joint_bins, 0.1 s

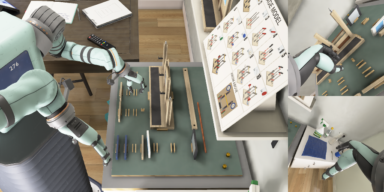R joints 120 55 -88 117 -124 91 -117, 431 -54 453, 0 0 -100, 100 0 0, 81, tips 13 -10 103, 18 89 104, 3 90 105. L joints -29 24 14 136 38 -89 59, 254 415 119, 0 1 -100, -85 -53 -1, 22, tips 13 -22 105, 18 -56 106, 4 -57 106. Torso joints 339. Base. Camera 746 -316 1106, -34 56 -76, 85 53 0

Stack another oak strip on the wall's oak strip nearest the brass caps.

128 128 128 128 128 128 128 255 128 128 128 128 128 128 128 128 128 120 118 116 129 107 139 127 70 128 128 128 128 128 128 128 128 128 128 128 128 128
